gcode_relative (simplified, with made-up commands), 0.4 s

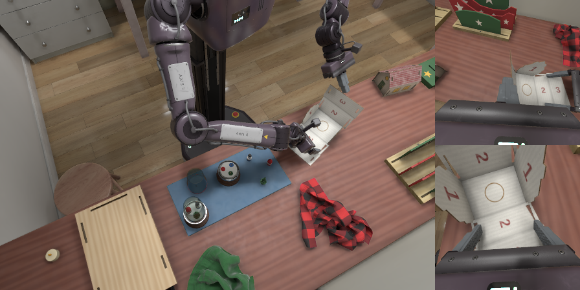R 453 83 17, 13 65 -75, 98 -19 0, 104. L 421 252 167, 72 -1 -70, -2 -100 -1, 0. Base. Camera 625 -498 970, -36 27 -89, 62 78 -1

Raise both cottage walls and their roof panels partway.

T1 G91 G1 X-0.1 Y0.4 Z0.0
T2 G91 G1 X0.1 Y64.6 Z-42.9 A0.7 B9.1 C-9.2 S0.2
